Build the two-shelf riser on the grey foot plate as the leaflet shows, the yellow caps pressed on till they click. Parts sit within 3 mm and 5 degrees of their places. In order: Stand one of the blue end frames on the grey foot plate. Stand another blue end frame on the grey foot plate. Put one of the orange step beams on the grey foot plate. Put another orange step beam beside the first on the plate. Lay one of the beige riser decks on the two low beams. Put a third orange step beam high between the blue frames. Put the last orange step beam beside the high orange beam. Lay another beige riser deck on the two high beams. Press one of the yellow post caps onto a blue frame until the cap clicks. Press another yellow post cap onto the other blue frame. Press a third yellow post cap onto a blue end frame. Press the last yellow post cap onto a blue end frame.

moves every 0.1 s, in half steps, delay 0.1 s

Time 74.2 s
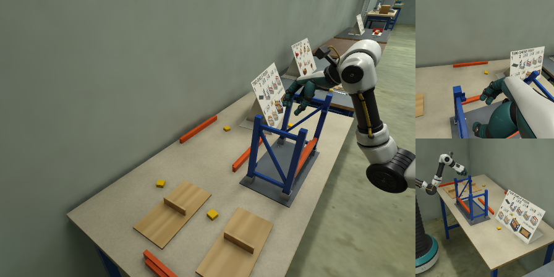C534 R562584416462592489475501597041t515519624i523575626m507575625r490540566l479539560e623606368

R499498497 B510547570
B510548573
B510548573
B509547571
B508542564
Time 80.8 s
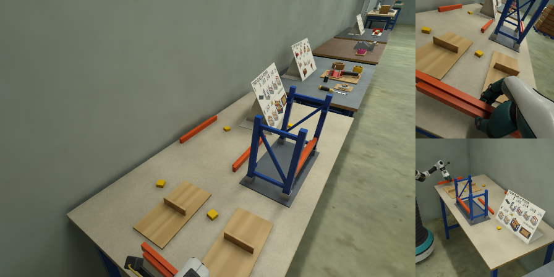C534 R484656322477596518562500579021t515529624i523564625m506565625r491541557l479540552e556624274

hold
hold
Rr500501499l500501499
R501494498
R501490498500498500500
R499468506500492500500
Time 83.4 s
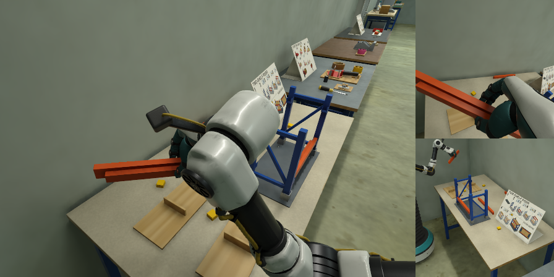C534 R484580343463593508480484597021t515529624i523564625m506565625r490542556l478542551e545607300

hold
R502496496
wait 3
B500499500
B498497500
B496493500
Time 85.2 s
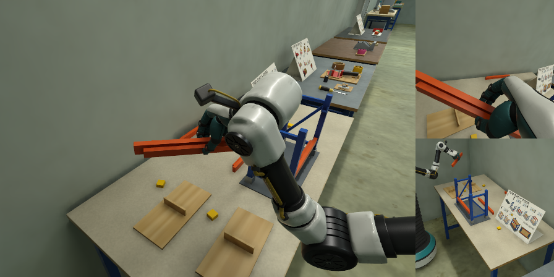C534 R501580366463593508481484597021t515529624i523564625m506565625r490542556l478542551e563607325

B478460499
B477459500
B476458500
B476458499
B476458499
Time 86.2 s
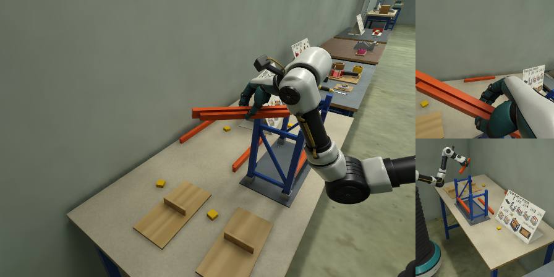C534 R531580408463593508481484597021t515529624i523564625m506565625r490542556l478542551e593607367

B480464500
B481466500
B482469499
B484472499
B486475500
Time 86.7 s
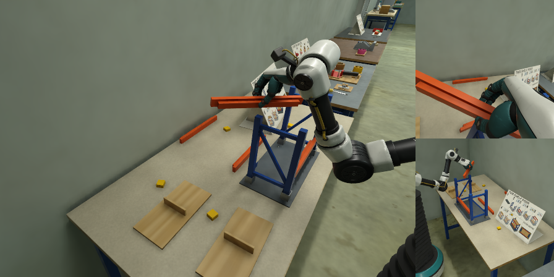C534 R543580426463593508481484597021t515529624i523564625m506565625r490542556l478542551e605607383

Rt501521493i499490497m499490496r500501500 B487477500
B489481500
B492485500
B494489500
B496493500
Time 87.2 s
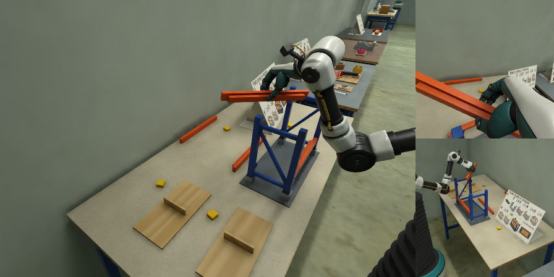C534 R550580436463593508481484597021t514529624i524564625m506565625r490543556l478542551e611607392

B498497500
hold
hold
hold
hold
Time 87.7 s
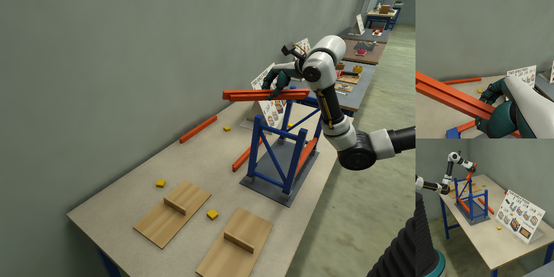C534 R551580436463593508481484597021t514529624i524564625m506565625r490543556l478542551e612607393

R504516520499492497500
R503542541500484496500
R503570559499474493500
R504586562498468490500
R509598562496462489500
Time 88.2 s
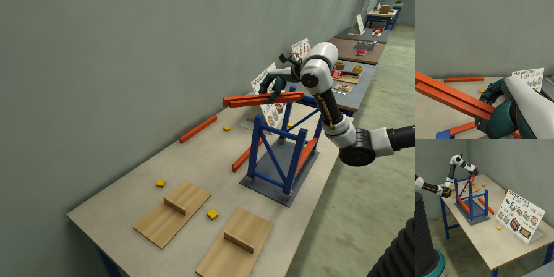C534 R551591446467594503467486594021t514529624i524564625m506565625r490543556l478542551e626613409

R513604557495460491500
R519610553493458490500
R525612549489456490500
R528612549488454492500
R532608544490458498500
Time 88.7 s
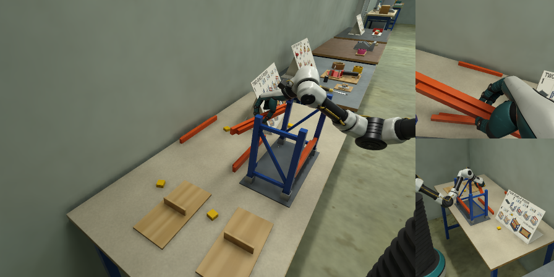C534 R555621460479597486435497576021t514529624i524564625m506565625r490543556l478542551e654611430

R536586526493470501500
R537558506495482502500
R524526496
R511506494
hold
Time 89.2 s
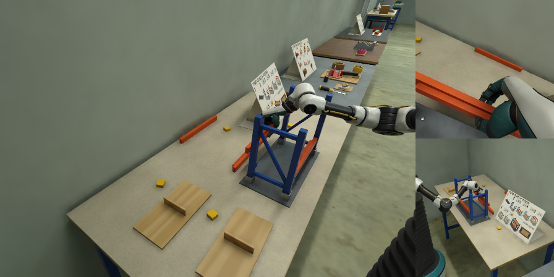C534 R563638465483596477421500561021t514529624i524564625m506565625r490543556l478542551e667606436

hold
hold
Rt503521493
hold
R500494500
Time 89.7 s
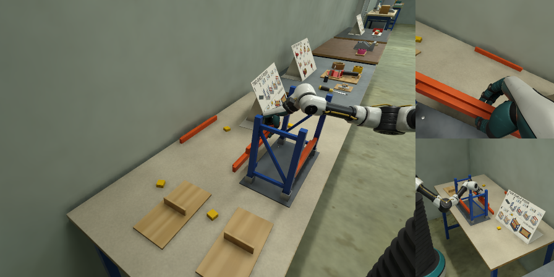C534 R563638464483596477421500561021t515529624i524564625m506565625r490543556l478542551e667606436

hold
hold
hold
R505496489
R510498483502504501500
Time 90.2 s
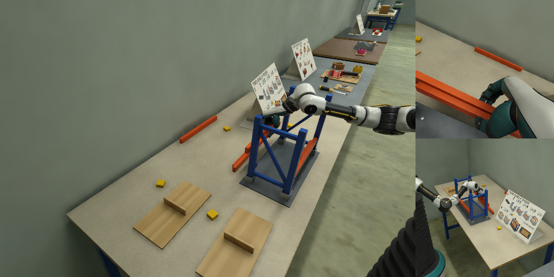C534 R563638464483596477421500561021t515529624i524564625m506565625r490543556l478542551e668606436

R515498483502508501500
R517498483500508500500
R515498487498506499500
R513498491501504498500
R511498496
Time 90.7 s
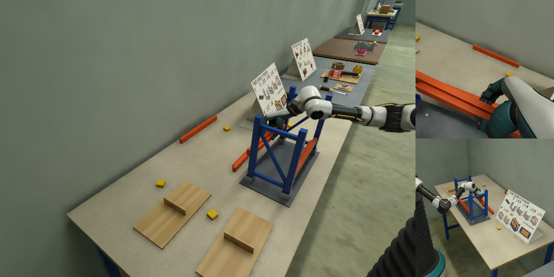C534 R566639461481596479425500566021t515529624i524564625m506565625r490543556l478542551e673604438

R511498501500498500500
R512498499500494500500
R511498494500490500500
R511500490500490500500
R510502489500492500500
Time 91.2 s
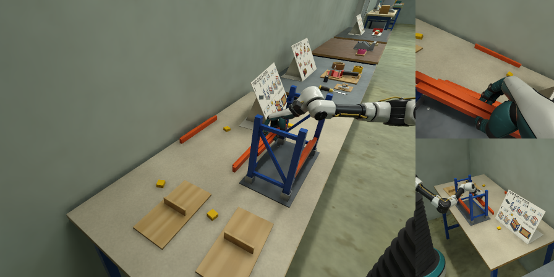C534 R569639460483596478421500562021t515529624i524564625m506565625r490543556l478542551e677599441

R506506492
R503510495
R499510497
R499508497
R499504497
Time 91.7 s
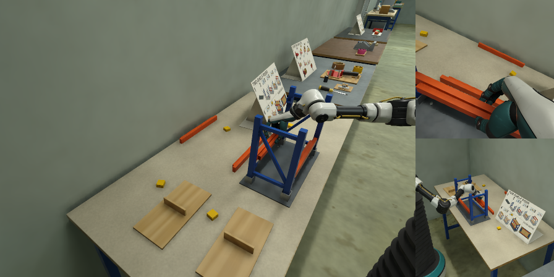C534 R569643460483596478420500560021t515529624i524564625m506565625r490543556l478542551e678601440

hold
R501496498
hold
hold
hold
R500498496501498498500
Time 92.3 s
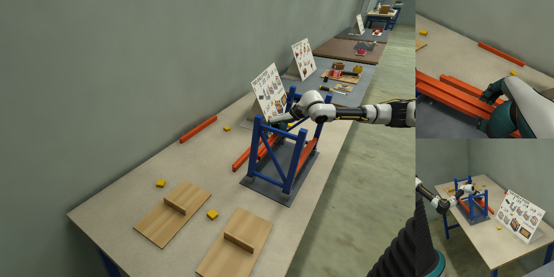C534 R569643460483596478420500560021t515529624i524564625m506565625r490543556l478542551e677601440

R500500496
R500504496
R501506498
R501508498
R501508498
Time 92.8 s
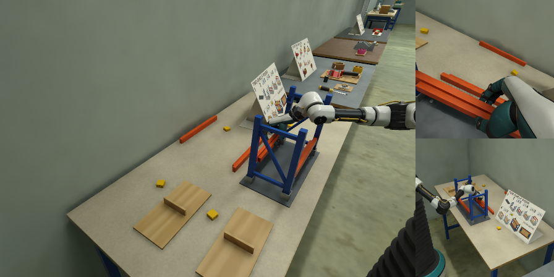C534 R569645459484596478420501560021t515529624i524564625m506565625r490543556l478542551e677604438

R501508498
R499506497
R499506497
R499506497
R501504498
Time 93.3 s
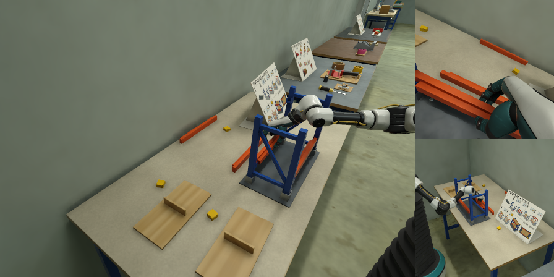C534 R569648459484596478420501560021t515529624i524564625m506565625r490543556l478542551e676606437

hold
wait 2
R501498498t501511497i499495499m500495498
Rt500501500i500499500m500499500
Rt500498500i500502500m500502500
Rt500496500i500504500m500504500
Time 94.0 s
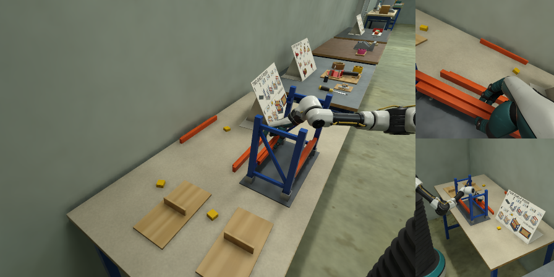C534 R569649459484596478420500560023t515527624i524565625m506565625r490543556l478542551e676607436

hold
hold
Rt500499500i500502500m500502500r500498503l500498504
Rr500499503l500499503
R500480496t500495500i500505500m500505500r500498507l501498506
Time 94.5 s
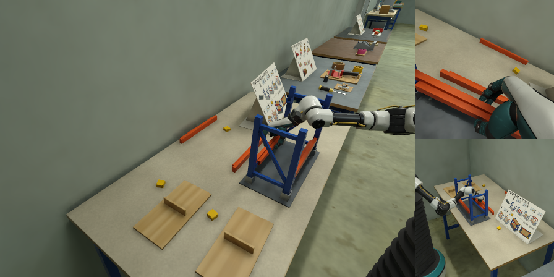C534 R569649460484596478420501560030t515524624i524569625m506569625r490543557l478541551e676607436

R499452497r500500504l501500503
R492422494502496501500t500503500i500498500m500498500r500499506l501499505
R480404486505490503500t501512499i500492499m500493499r500499502l500499502
R465390477509484504500t500505500i500495500m500495500r500499503l500499503
R455386470513478506500i500499500m500499500l500500501
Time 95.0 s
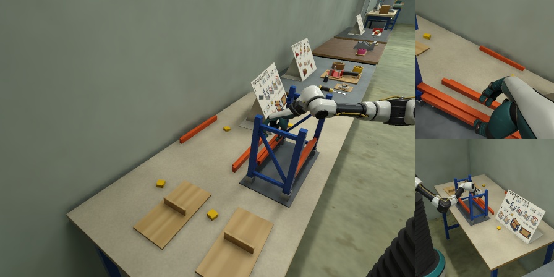C534 R567633458484596479417498556025t515528624i524568625m506568625r490540565l479539559e673598441

R449384463514472509500t500507498i499496499m500496499r500500499l500500499
R450384457514470509500t500500501i500499500m500498500r499500500l501500500
R451386453514470509500t500505499i500497499m500497499r500500499l501500500
R451388448512470508500t500496501i500502501m500502501r500500501l500500501
R451394439510468507500i500501501m500501501
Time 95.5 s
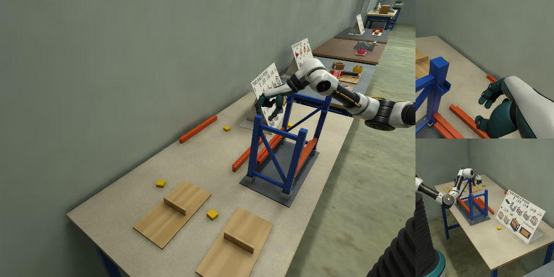C534 R554603448481597487407486533019t515531623i523565624m506565624r490540565l479539559e651602435

R448404427509464504500
R446422413508462502500
R447444396506458501500
R452476387507458499500
R459508381510458498500
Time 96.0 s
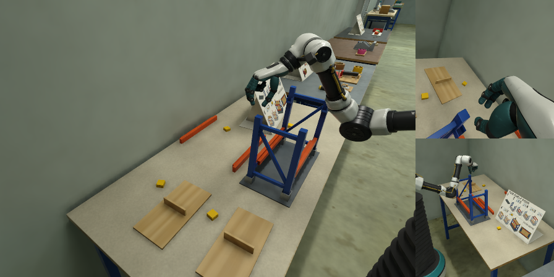C534 R540584426483598487402483498024t515528624i523566626m506566625r490540566l478539560e620600415

R468538385511460496500
R475558389511462496500
R480572398508466497500
R483582404508468497500
R483590408508468497500
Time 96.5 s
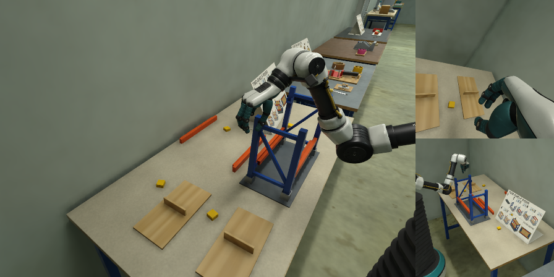C534 R532598398490599491408487464024t515528624i523566626m506566625r490540566l478539560e613609393

R484592413505468498500
R481594414505468498500
R478594415506468496500
R476592416506466496500
R476592414506464496500
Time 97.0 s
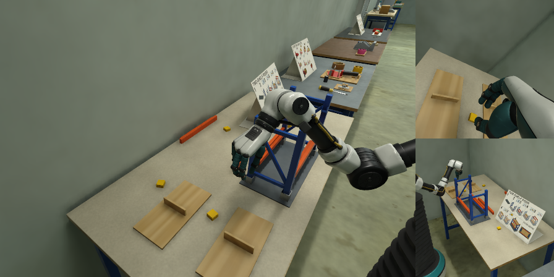C534 R527623376495600494422493438024t515528624i523566626m506566625r490540566l478539560e613614375

R482592416508464497500
R485592418508466497500
R491582434505472498500
R497570454503482499500
R501546478503490499500
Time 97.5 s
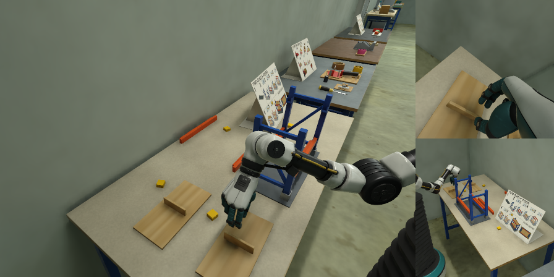C534 R523647357500600499443499418024t515528624i523566626m506566625r490540566l478539560e610612364

R502520490
hold
hold
hold
R501524498i500499500
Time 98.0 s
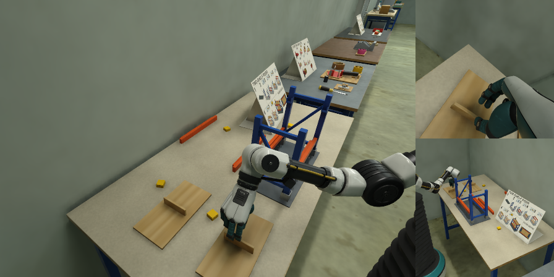C534 R523652355500600500446500416024t515528624i523566626m506566625r490540566l478539560e610612363

R501550498t500505499i500496499m500497499r500500499l501500499
R503560499t499500500i500499500m500499500r500501500l501500500
R503552499t500505499i500497499m500497499r500500499l500500499
R503534499501500503500t500501500i500498500m500498500r500500501l500500501
R501514498t501504499i500497499m500498499r500500499l500500499
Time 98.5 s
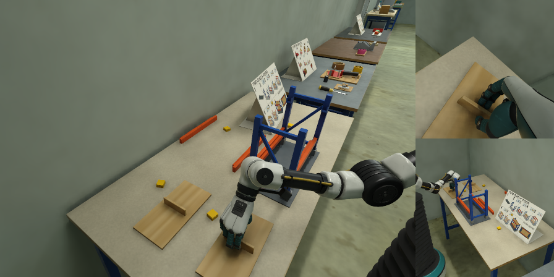C534 R523665355500600500446500416017t515531623i523563625m506563625r490540566l479539559e611613364

R501502498t501510497i499495498m500495498r500500497l500501498
Rt500500501i500499500m500499500r500500501l501500500
Rt500504499i500498500m500498500r500500499l500500499
Rt500505499i500498500m500498500r500500497l500500498
Rt501513496i499493498m500494498r500500497l500500497
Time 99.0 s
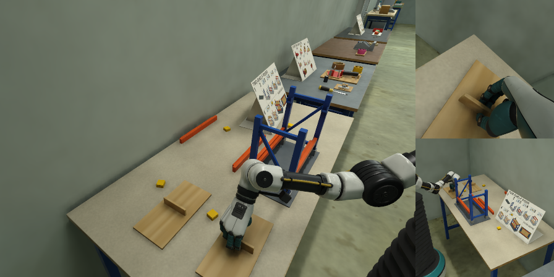C534 R523666355500600500446500416009t516536623i523559624m506560624r490540564l479539558e611613364

Rt501512496i499494498m500494498r500500497l501501498
Rt501512496i499493498m500494498r500500497l501501498
Ri499493498l501501498
Rt501512496m499494498r500500497l500500498
R502492496t501513495i499492498m499493498l500500498
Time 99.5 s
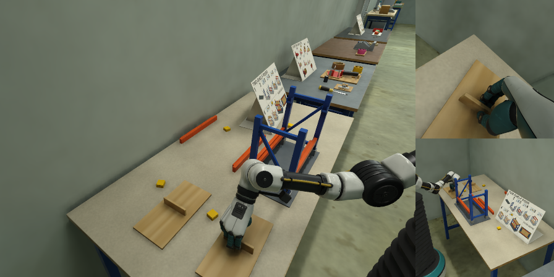C534 R523666355500600500446500416004t516539622i523557624m506558624r490540559l479540554e611613364

R504482497r500501498l500500498
R503470499t502514495m500493497l500501498
R501454498
R501442498t502515495i499491497m500492497r499501499
R502442496
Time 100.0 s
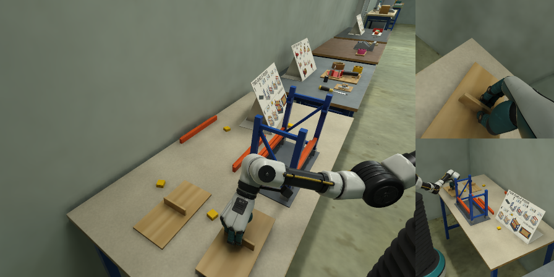C534 R523658355499600500446500416003t516539623i524557625m506557624r490541557l478541551e611613363

R504452497
R504472497t501516494m499492496r500502499
hold
R501496498
hold
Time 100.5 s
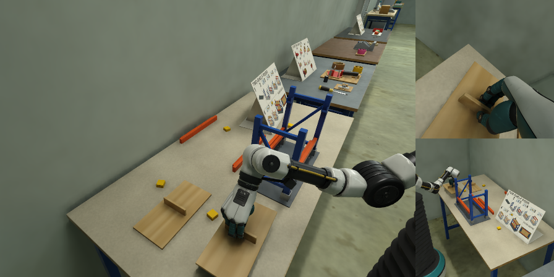C534 R523652355500600500446500416003t516539623i524557625m506557625r490543556l478541551e611612363

hold
R501466512499496506500
R500432524498490514500
R498398537499486522500
R501384540499482522500
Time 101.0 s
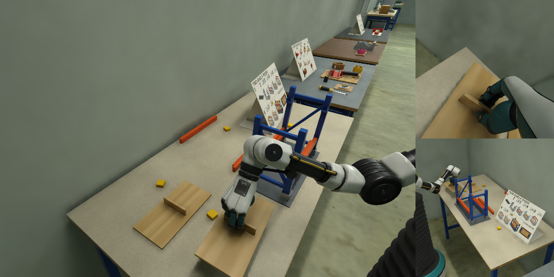C534 R522641360491600499451495413003t516539623i524557625m506557625r490543556l478541551e610612367

R503374541501482522500
R506372543502484523500
R509368542505486522500
R514370542504486520500
R519368544504488520500
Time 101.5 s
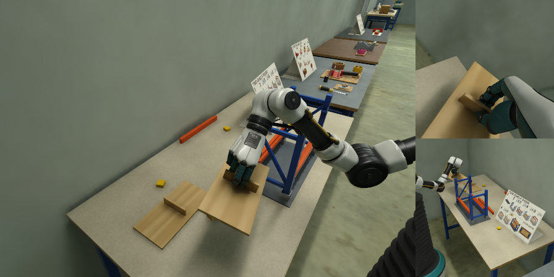C534 R522608371471596499466488407003t516539623i524557625m506557625r490543556l478541551e606605378

R524376549505492518500
R529378556505494518500
R536382561504496515500
R545394570499498513500
R554408578496502509500
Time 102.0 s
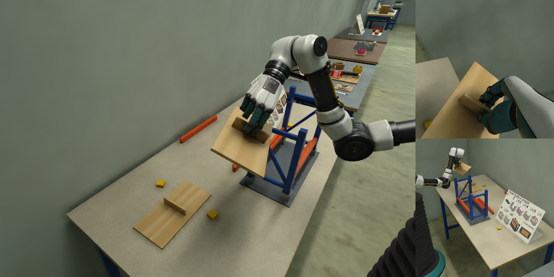C534 R530578387457590499473486405003t516539623i524557625m506557625r490543556l478541551e605594395

R568432591491504505500
R578458596487506499500
R588486599485510491500
R595504595483512483500
R594518591484514477500
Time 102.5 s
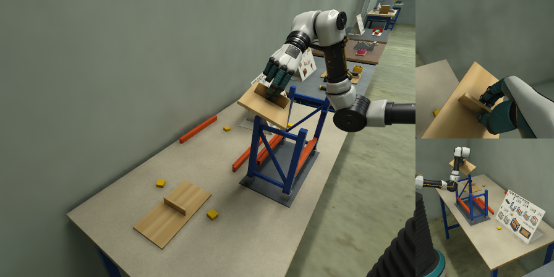C534 R548569410458591494467479408003t516539623i524557625m506557625r490543556l478541551e618590420

R591526589487516472500
R586530589492516470500
R583532592497516468500
R581534595502516468500
R577538591505516469500
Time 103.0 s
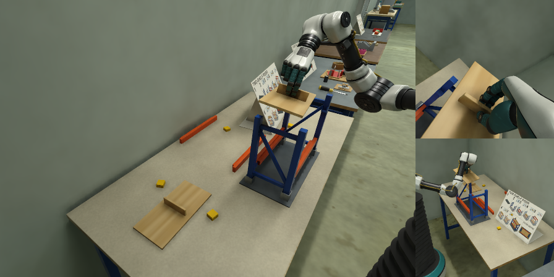C534 R573578437484598492447485416003t516539623i524557625m506557625r490543556l478541551e651581444

R563546574506512474500
R545556550507508481500
R523570522504504491500i497490496
R508584506
R502592496
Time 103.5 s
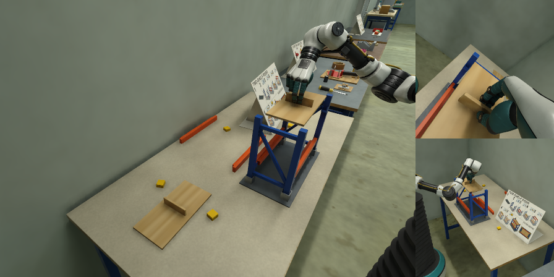C534 R583596449497600496440495420003t516539623i523557625m506557625r490543556l478541551e666577448

R502592496
R501590498
R501592498
R499592497
R499588497
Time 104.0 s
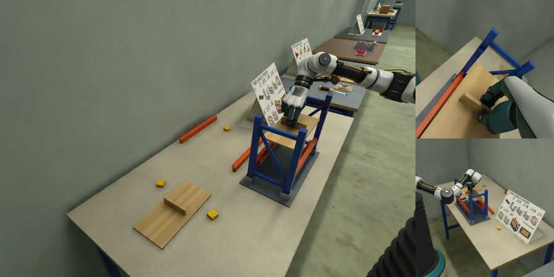C534 R583621450497600496440495420003t516539623i523557625m506557625r490543556l478541551e672581448

R501580498
R502566496
R502538496
hold
hold
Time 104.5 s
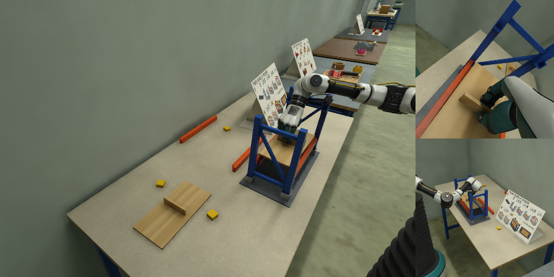C534 R583636450497600496440495420003t516539623i523557625m506557625r490543556l478541551e671589445

hold
hold
hold
R502500496499500497500
R504504497495498496500
R504506497495498496500
